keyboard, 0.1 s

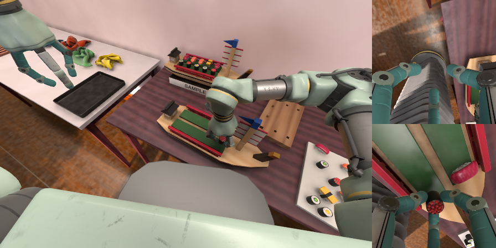R 144 468 265, 19 98 -1, 98 -19 -4, 25, tips 0 -20 146, 18 9 147, -18 10 146. L -339 229 320, 0 100 0, 20 0 98, 46, tips 0 31 146, 27 -16 147, -26 -16 147. Base. Camera 587, 0 81 59, 100 0 0

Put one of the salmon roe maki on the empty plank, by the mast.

R> f3 s1 x14
